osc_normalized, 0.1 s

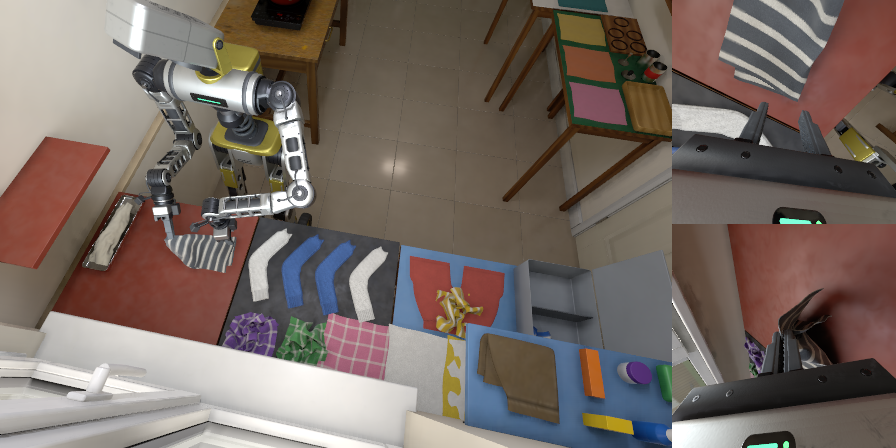R 460 -111 901, 67 21 -71, -63 -34 -70, 4. L 394 76 858, 0 0 -100, -94 -35 0, 44. Base. Camera 781 557 1980, -43 -9 -90, -24 97 2

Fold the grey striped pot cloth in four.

[0.000, 0.000, 0.000, 0.000, 0.000, 0.000, 0.98, -0.004, -0.014, -0.031, -0.001, 0.000, -0.028, 0.20, 0.000, 0.000, 0.000]
